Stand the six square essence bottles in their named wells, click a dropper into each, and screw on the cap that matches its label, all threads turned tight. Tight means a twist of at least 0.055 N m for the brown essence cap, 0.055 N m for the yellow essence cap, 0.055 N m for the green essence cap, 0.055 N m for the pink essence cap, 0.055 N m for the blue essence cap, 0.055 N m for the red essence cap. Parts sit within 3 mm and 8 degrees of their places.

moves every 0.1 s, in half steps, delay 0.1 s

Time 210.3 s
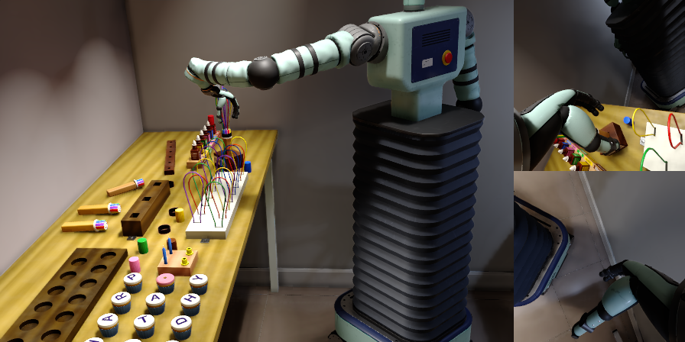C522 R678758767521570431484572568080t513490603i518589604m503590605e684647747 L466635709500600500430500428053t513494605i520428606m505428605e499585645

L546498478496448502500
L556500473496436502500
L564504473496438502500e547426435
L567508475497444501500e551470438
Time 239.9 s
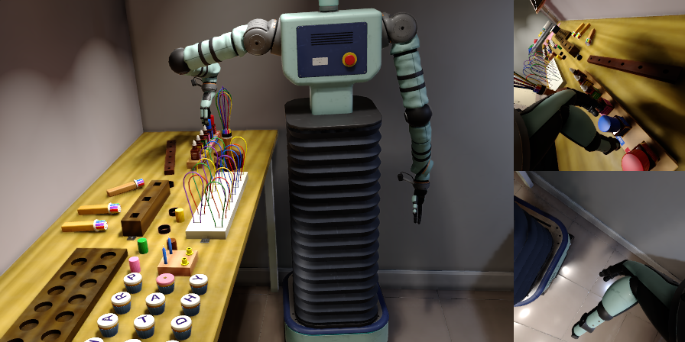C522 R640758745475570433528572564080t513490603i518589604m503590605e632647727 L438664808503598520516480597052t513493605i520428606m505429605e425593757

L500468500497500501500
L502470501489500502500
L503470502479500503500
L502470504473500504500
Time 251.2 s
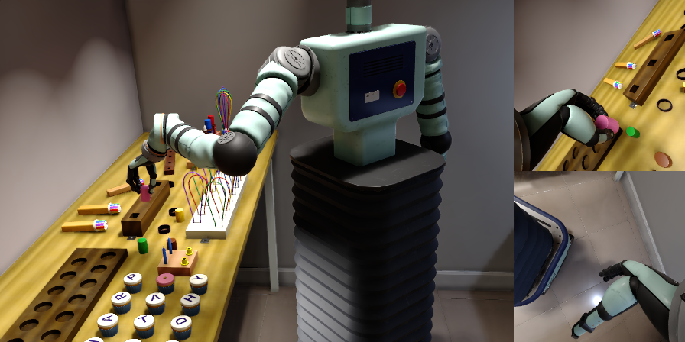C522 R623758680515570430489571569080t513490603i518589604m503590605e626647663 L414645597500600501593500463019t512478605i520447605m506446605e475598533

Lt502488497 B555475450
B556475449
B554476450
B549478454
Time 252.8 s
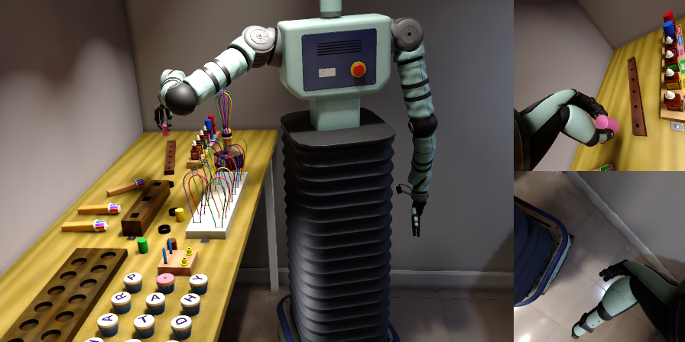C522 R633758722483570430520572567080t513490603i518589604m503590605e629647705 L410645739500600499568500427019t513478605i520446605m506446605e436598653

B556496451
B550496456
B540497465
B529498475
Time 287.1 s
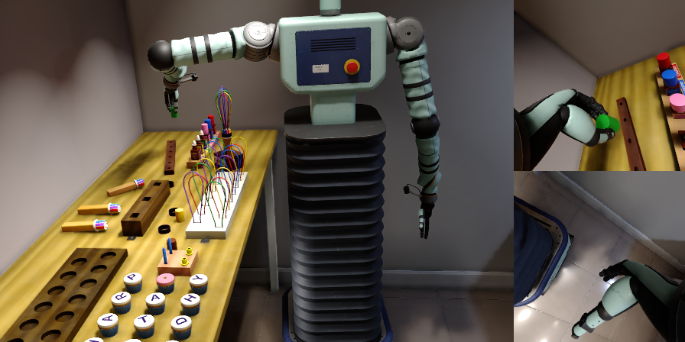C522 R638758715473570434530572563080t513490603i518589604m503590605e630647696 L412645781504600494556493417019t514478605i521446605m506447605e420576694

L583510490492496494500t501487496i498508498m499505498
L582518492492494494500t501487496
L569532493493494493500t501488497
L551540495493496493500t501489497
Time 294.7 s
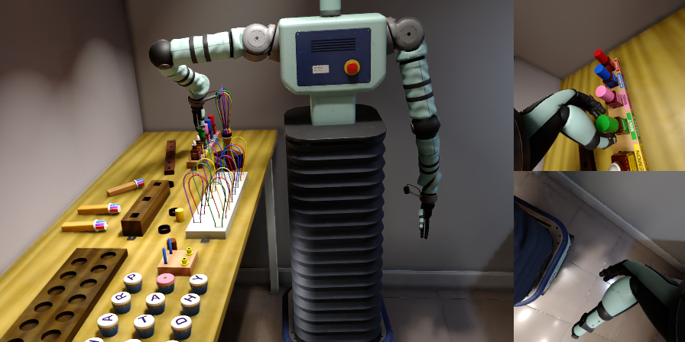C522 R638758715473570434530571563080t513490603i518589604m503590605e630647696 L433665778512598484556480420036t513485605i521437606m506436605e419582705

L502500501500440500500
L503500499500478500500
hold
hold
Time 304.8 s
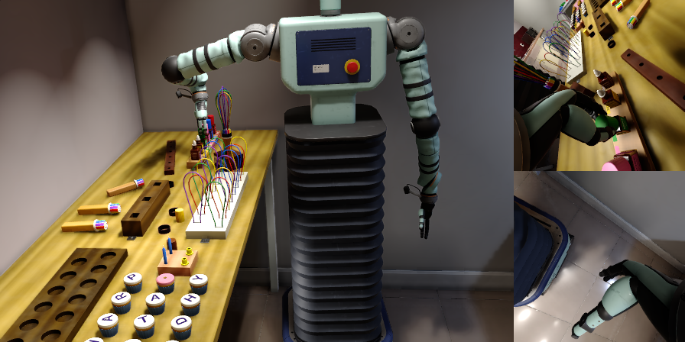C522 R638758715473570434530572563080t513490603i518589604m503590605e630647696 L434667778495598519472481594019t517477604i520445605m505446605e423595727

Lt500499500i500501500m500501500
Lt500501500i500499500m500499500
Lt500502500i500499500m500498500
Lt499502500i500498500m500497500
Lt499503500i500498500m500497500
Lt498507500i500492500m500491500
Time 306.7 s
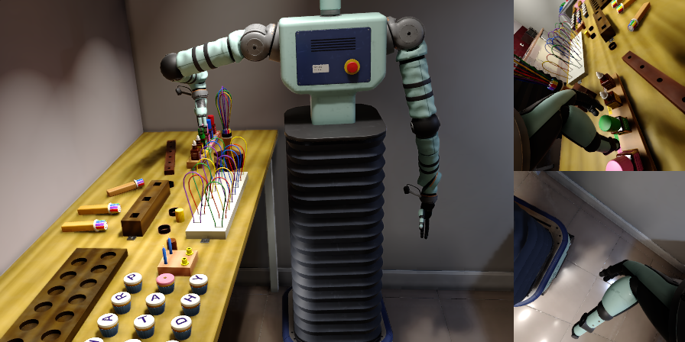C522 R638758715473570434530572563080t513490603i518589604m503590605e630647696 L434663779494598519471480594053t513493605i520428606m505428605e422591727

L503472499500482500500
L503482499496470499500
L502490501494456498500
L501490503495442497500
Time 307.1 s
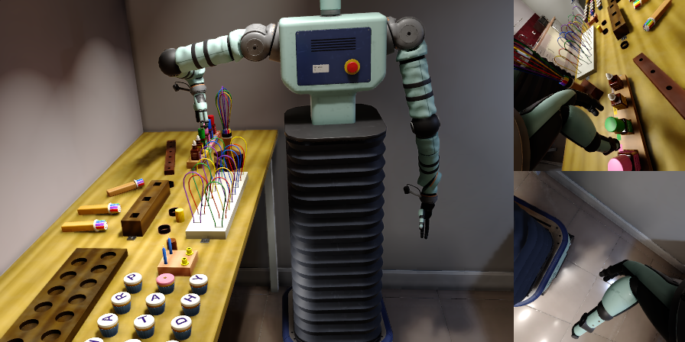C522 R638758715473570434530572563080t513490603i518589604m503590605e630647696 L434659778491598515451483585053t513493605i520428606m505428605e421588727

L502488501496432495500
L502488501496430495500
L500488500496430495500
L500488500497430493500
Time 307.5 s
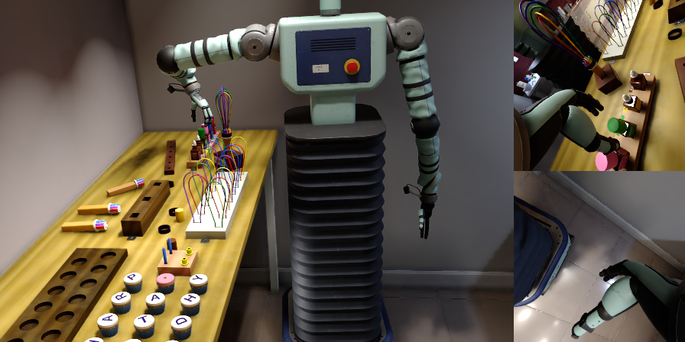C522 R638758715473570434530572563080t513490603i518589604m503590605e630647696 L434657779489599506413487548053t513493605i520428606m505428605e420585723

L503488499497430493500
L503488499499430494500
L500488500500430493500
L500488500500430493500
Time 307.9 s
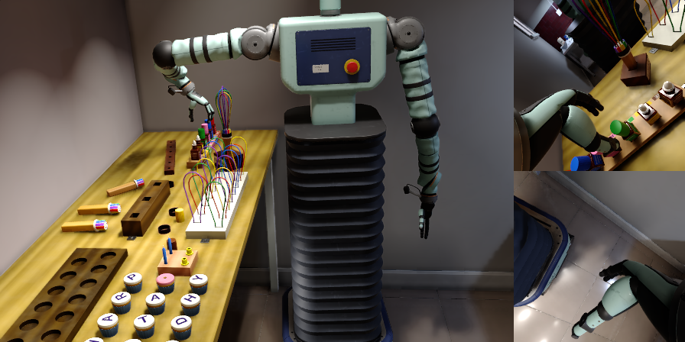C522 R638758715473570434530572563080t513490603i518589604m503590605e630647696 L434656779493600499400493496053t513493605i520428606m505428605e419579716

L502490501502432494500e496470459
L502490501503432495500e497488450
L501490498504440493500e498498448
L499492497504454493500e500500460
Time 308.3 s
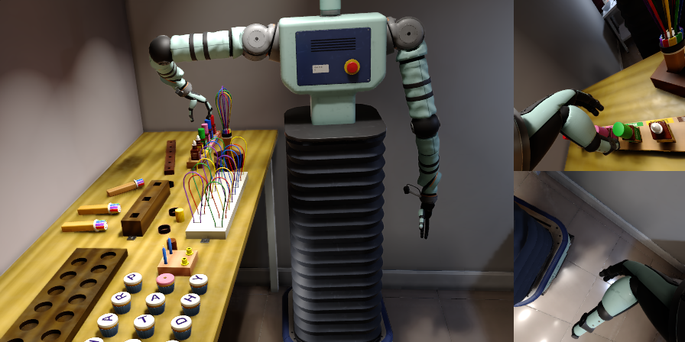C522 R638758715473570434530572563080t513490603i518589604m503590605e630647696 L434654779498600498415497448053t513493605i520428606m505428605e418575706

L500494500503470495500e503494478
hold
L502498501
hold
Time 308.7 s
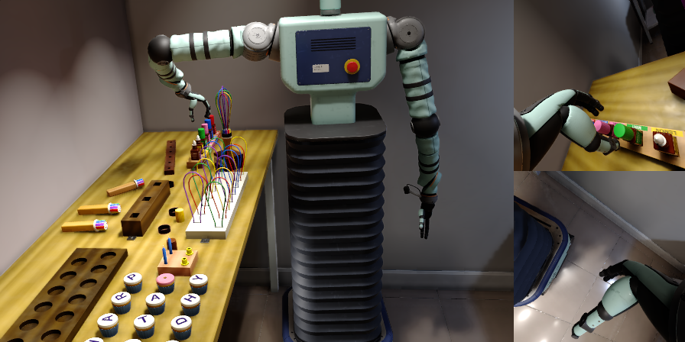C522 R638758715473570434530572563080t513490603i518589604m503590605e630647697 L434653779500600500422500437053t513493605i520428606m505428605e418574704

hold
B498500502
B493501511
B484501524
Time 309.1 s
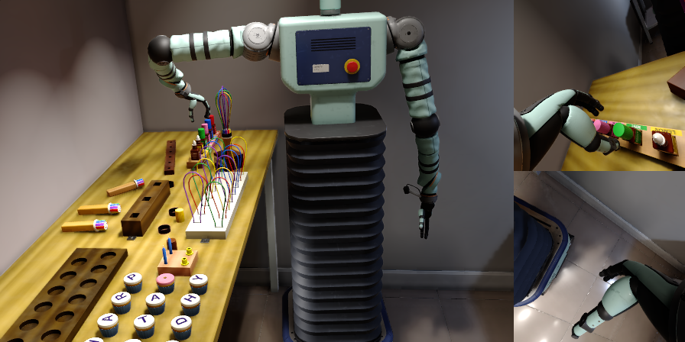C522 R637758715474570433529572563080t513490603i518589604m503590605e630647697 L432654776500600499423500436053t513493605i520428606m505428605e418574700

B475501537
B467502549
B460502559
B455501565
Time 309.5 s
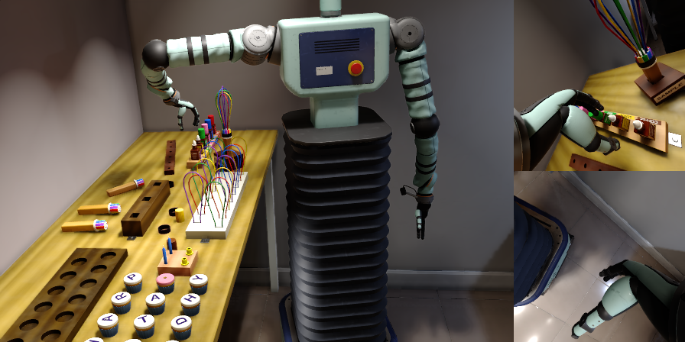C522 R634758713484570430519572567080t513490603i518589604m503590605e630647693 L422654743501600500433500426053t513493605i520428606m505428605e420574666

B452501570
B451501573
B452501572
B453501570
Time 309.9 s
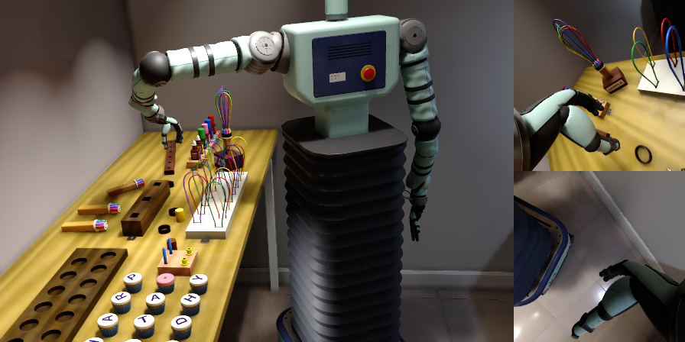C522 R630758709500570428504571570080t513490603i518589604m503590605e630647689 L417654692501600500451500413053t513493605i520428606m505428605e431574617

B457501564
B462501556
B469502546
B477502535
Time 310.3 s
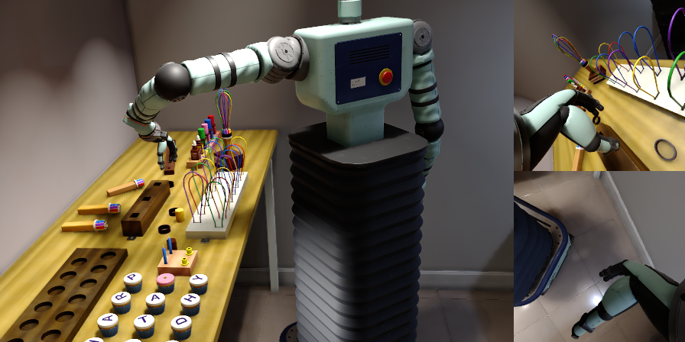C522 R628758704512570430492571570080t513490603i518589604m503590605e630647686 L421653650500600501467501406053t513493605i520428606m505428605e447574579

B485501522
B494500509
hold
hold
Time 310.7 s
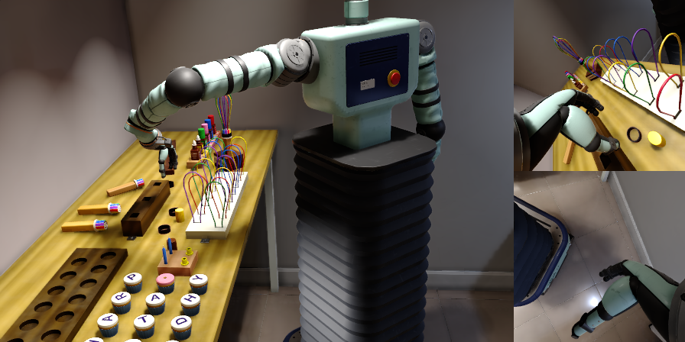C522 R627758704515570430489571569080t513490603i518589604m503590605e631647685 L422653641500600500471500404053t513493605i520428606m505428605e452574572

hold
hold
hold
hold
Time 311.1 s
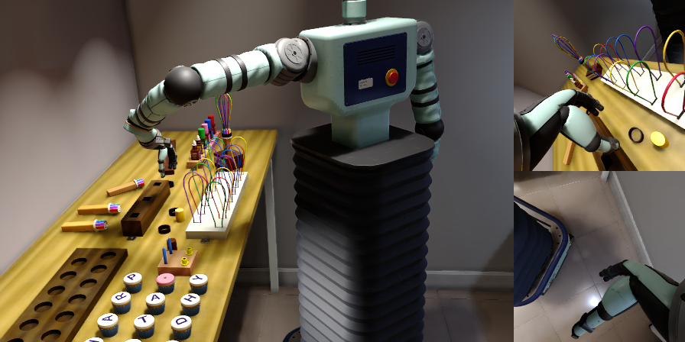C522 R627758704515570430489572569080t513490603i518589604m503590605e631647685 L422654642501600500471500404053t513493605i520428606m505428605e452574571

hold
hold
L514514486
L528534465
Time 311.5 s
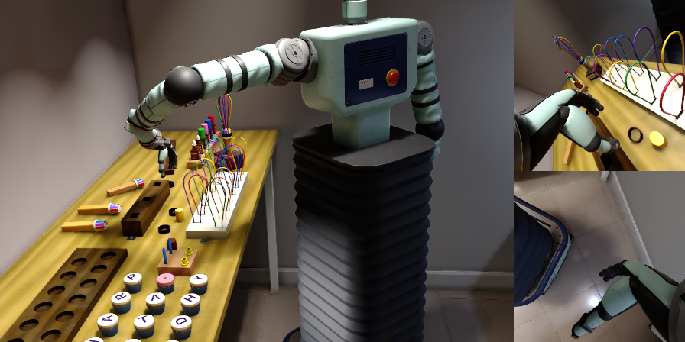C522 R627758704515570430489572569080t513490603i518589604m503590605e631647685 L423655640501600500471500404053t513493605i520428606m505428605e453575570

L529560459
L527580463
L519578479
L507564493e506548506
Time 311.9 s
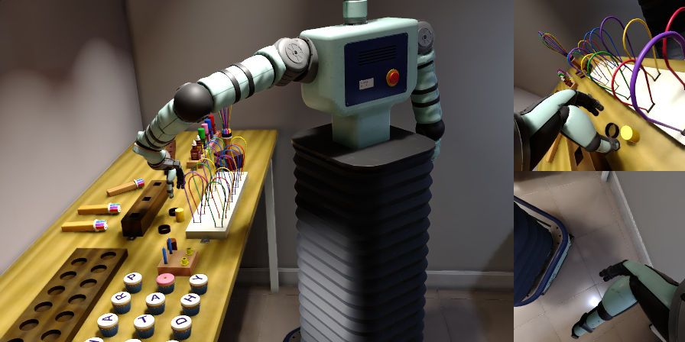C522 R627758704515570430489571569080t513490603i518589604m503590605e631647685 L428669633501600500471500404053t513493605i520428606m505428605e457583567

L503538499
L501516503499500502500
hold
hold
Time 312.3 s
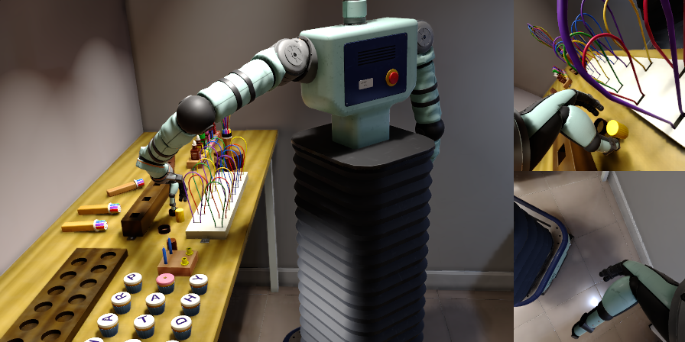C522 R627758704515570430489572569080t513490603i518589604m503590605e631647685 L429677633500600500471500404053t513493605i520428606m505428605e458590568

hold
hold
L503512499t500498500i500502500m500503500
L501526498t500492500i500508500m500508500
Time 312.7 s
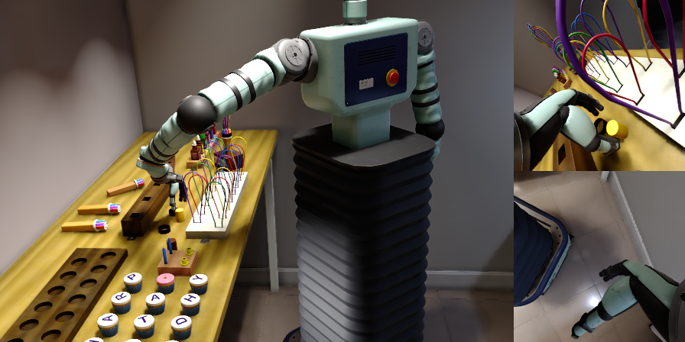C522 R627758704515570430489571569080t513490603i518589604m503590605e631647685 L429677633500600500471500404052t513493605i520428606m505428605e458590568

L500528500t500488500i500511500m500512500
L502524501t500489500i500512500m500512500
L503514499t500489500i500511500m500510500
L500504500t500494500i500506500
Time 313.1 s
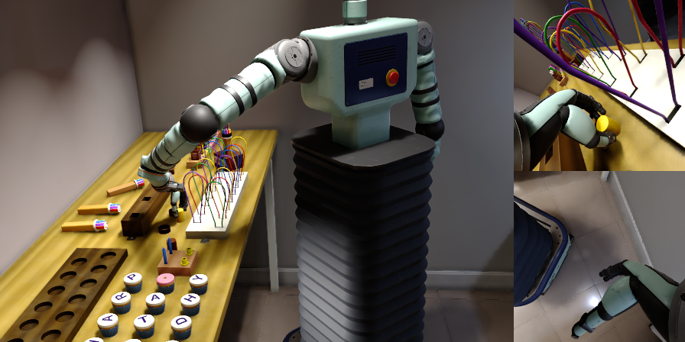C522 R627758704515570430489572569080t513490603i518589604m503590605e631647685 L429684632500600500471500404026t513481605i520442606m505442606e459597569

Li500504500
Lt500498499i500502499
L502496501t500493498i499504499m500503499
L502492501t501488496i499506498m500506497
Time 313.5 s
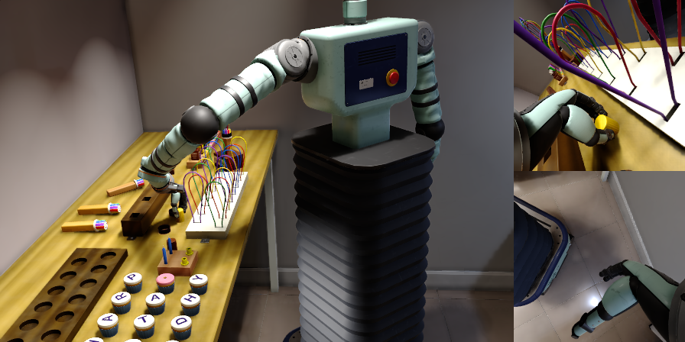C522 R627758704515570430489572569080t513490603i518589604m503590605e631647685 L429684632500600500471500404021t513479605i520445605m505445606e459597569

L501478503t501487496i499507498
L501464503t501487497i499508498m500507498
L502452501
L502438501i499507498
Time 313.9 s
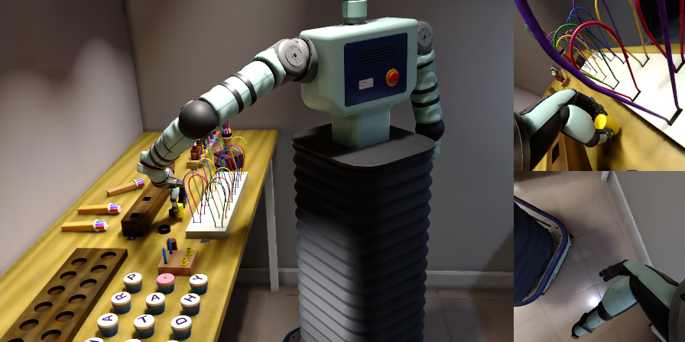C522 R627758704515570430489572569080t513490603i518589604m503590605e631647685 L429678632500600500471500404018t513477604i520446605m506446605e458591567

L501424498
L501414498e495422489
L501412498t501489497i499506499m499506498e503432485
L501412496i499505499m499505498e519466474
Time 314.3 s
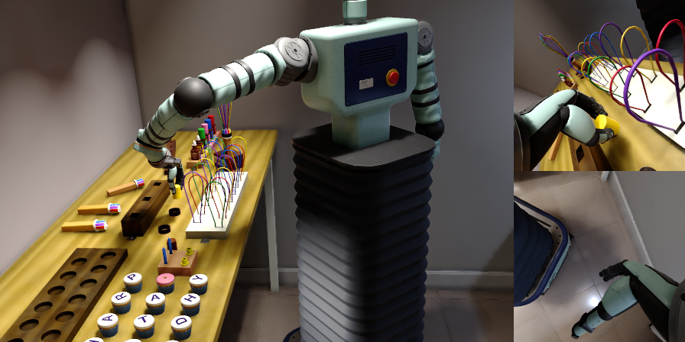C522 R627758704515570430489572569080t513490603i518589604m503590605e631647685 L429660632500600500471500404019t513477604i520446605m506446605e458576564

L499416490t500490498e530490469
Re501502498 L498428484t500491498e531500470
L497454479t500492498i499505498m500504498e526508479
L495478478t500492498i499504499e520512484
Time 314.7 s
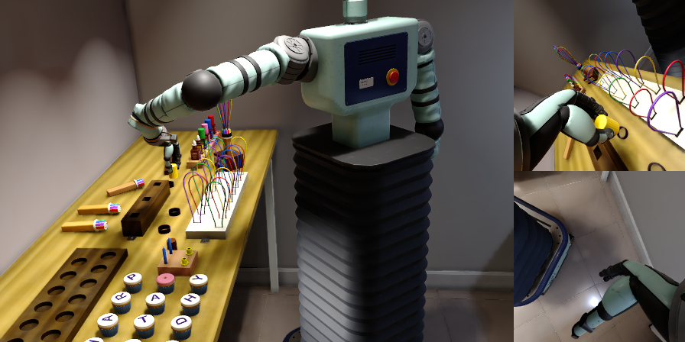C522 R627758704515570430489572569080t513490603i518589604m503590605e631647685 L428646628500600500471500404019t513478605i520446605m505446605e465575558

L496490488t500493498m500503499e510506492
Lt500490498i500505499m500504499e502502497
Lt500489497m500505498
Lt500488497i499507498m500506498
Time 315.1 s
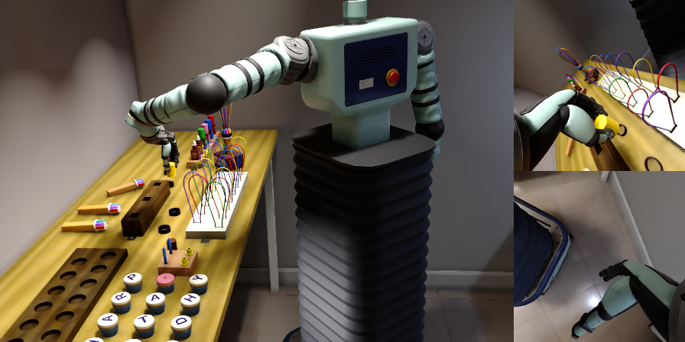C522 R627758704515570430489571569080t513490603i518589604m503590605e631647685 L428645627500600500471500404019t513478604i520446606m505446605e466576557

L502496501t500490497i499506498 B501500499
Lt500490498 B506499493
Lt501491498i499505499m500505499 B515498481
B526496468
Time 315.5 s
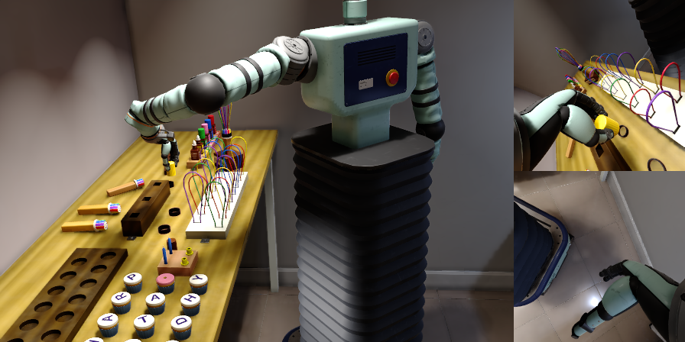C522 R628758704513570430491571570080t513490603i518589604m503590605e630647686 L427644632500600501468501405019t513478605i520447605m505446605e462576563

B536494456
Lt500492498i499504499m500504498 B544492445
Lt500494499i499503499m500503499 B551491437
Lt500495499m500502499 B556490431
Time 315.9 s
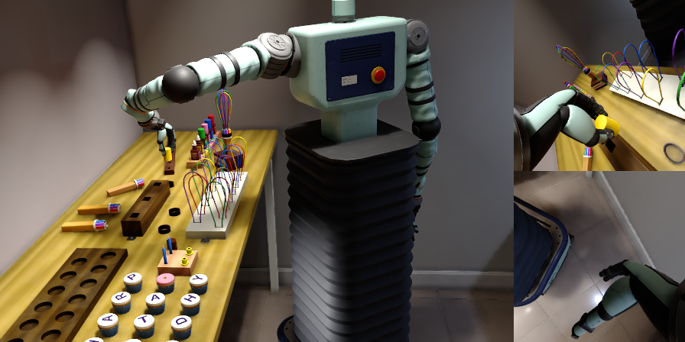C522 R628758711503570429501572570080t513490603i518589604m503590605e629647691 L419645667500600500456500410019t513478605i520447606m505446606e448576588

Li500502499 B558489428
Lt500495499 B558489428
B556489429
Lt500492498i499504499m500503498 B553490434
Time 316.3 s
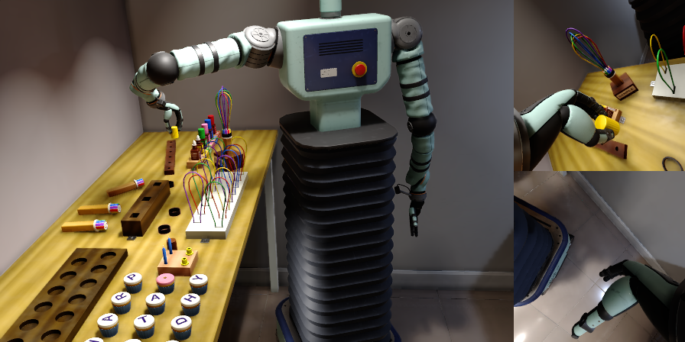C522 R632758720488570429516572568080t513490603i518589604m503590605e629647700 L418645723500600500437500422020t513478605i520446605m505446606e430576638

Lt500491498m500504498 B548491441
L502496497t500490498i499505499m500505498 B540493450
Lt501487497i499506498m500506498 B530495461
Li499507498 B520497474
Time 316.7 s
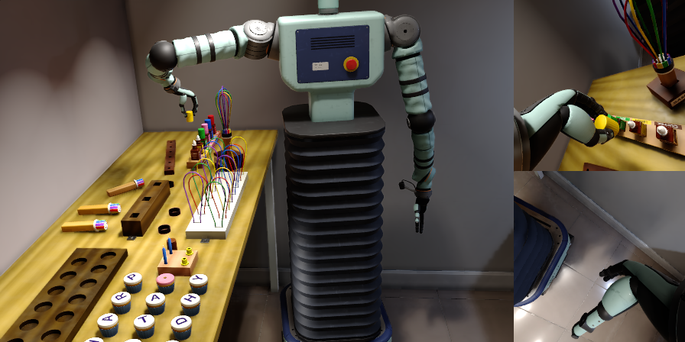C522 R637758726476569432527572564080t513490603i518589604m503590605e630647707 L427645767500600499424500435019t513478605i520446605m505446605e423576683

Lt501488497i499506498 B510499488
Lt500489497
Li499505499
Lt500490498m500505499
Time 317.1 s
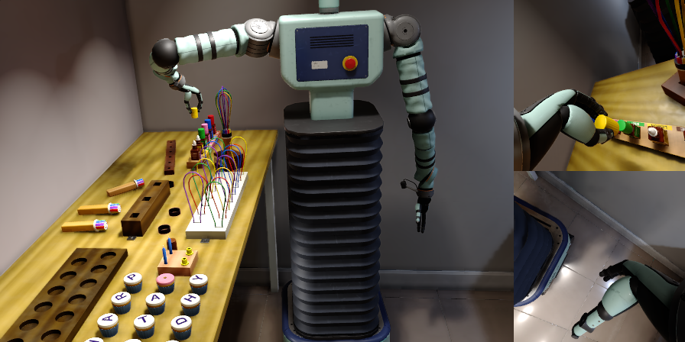C522 R638758726473570434530571563080t513490603i518589604m503590605e630647709 L429645773500600500422500437019t513478605i520446605m505446605e422576695

hold
Lt501491498
Lt500493498i500504499m500504498
Lt500494498i500503499m500503498
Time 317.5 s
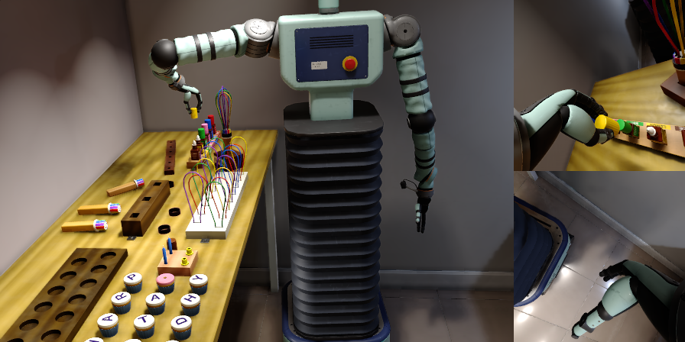C522 R638758727473570433529572563080t513490603i518589604m503590605e630647709 L429645774500600500422500437019t513478605i520446606m505446606e422576695

Lt500496499m500502499
Lt500494499
Lt501490498i499504499m500504499
L509506479500478500500t501487497i499506499m500506498e515518462
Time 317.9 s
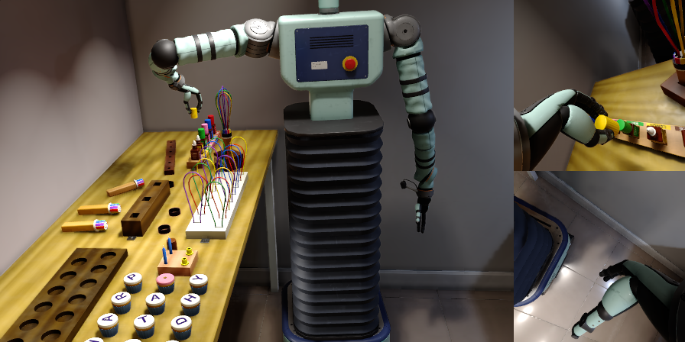C522 R638758727473570434529571563080t513490603i518589604m503590605e630647709 L429645774500600500422500437019t513478605i520447605m505446605e422576695

L516518451500448500500t501488497e543540406
L515538445500438500500t501490498i499505499m500505498e557564403
L511562462500440500500t501492498m500504498e560584427
L507552486500460500500t500494499i499503499m500503499e544570462
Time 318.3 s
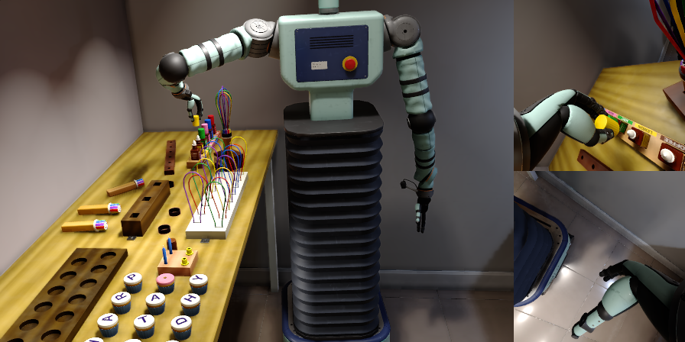C522 R638758727473570434529571563080t513490603i518589604m503590605e630647709 L431652764500600500450500413019t513478605i520447606m506446605e430584680

L503520499500484500500t500495499m500502499
Lt500496499i499502499
hold
Lt500494499i500503499
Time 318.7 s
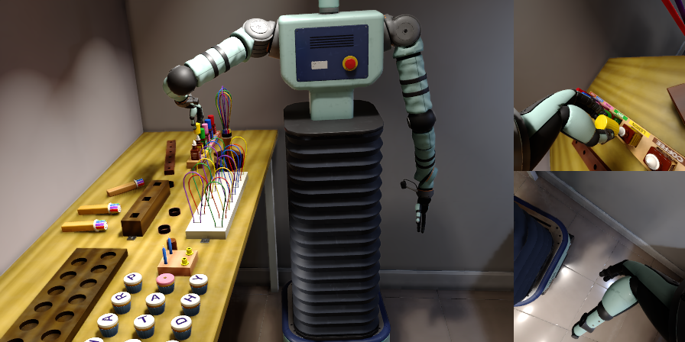C522 R638758727473570434529572563080t513490603i518589604m503590605e630647709 L432657764501600500462500408020t513479605i520446606m506446605e436593675

L502504501497500501500t501489498i500505499m500504499
L500512500494500498500t501484496i499507498m499507498
L499518502493500496500t501485496
L501522503t501487497
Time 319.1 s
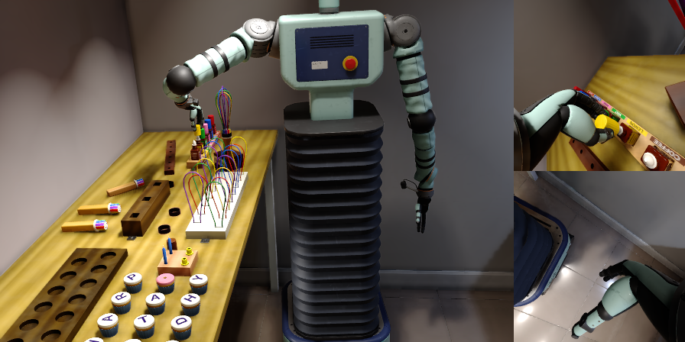C522 R638758727473570434529571563080t513490603i518589604m503590605e630647709 L432660763502600497462498408018t513477605i520446606m505446605e435594677

L501522503t501488497m500506498
L502516501t501489497i499506498
L503512499t500490497m500505498
L502508501t500491497
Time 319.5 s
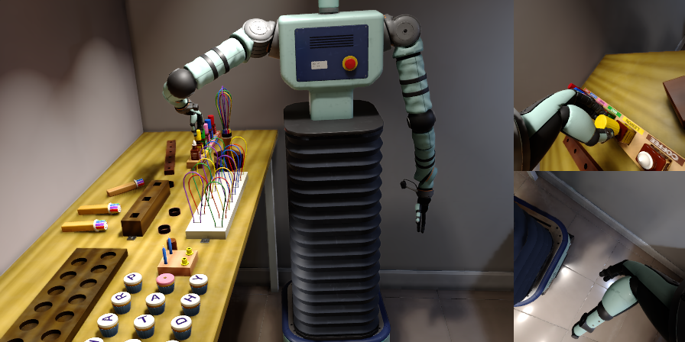C522 R638758727473570434529572563080t513490603i518589604m503590605e630647709 L432664763503600496462498408018t513477605i520447605m505446605e435596678

L502506501502508504500i499505499
L502504501503520507500t501487497i499506499
L502502501504548505500t501485496i499507498m500506497
L502500501502582501500
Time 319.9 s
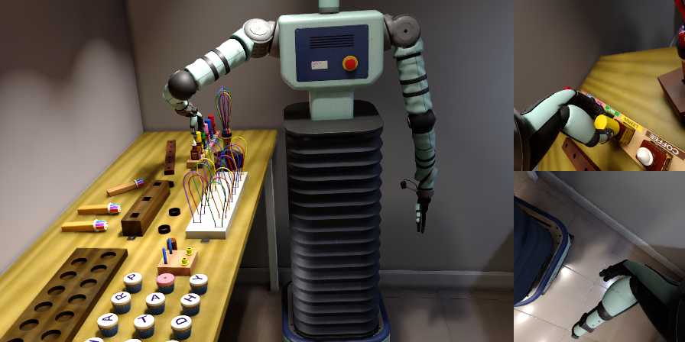C522 R638758727473570434529571563080t513490603i518589604m503590605e630647709 L432666763499600498451498413018t513477604i520447606m505447605e435598678

L501500503500600500500t500487497m500506498
L499500504500604500500t500486496
L499498504501604498500
L501498503498606499500
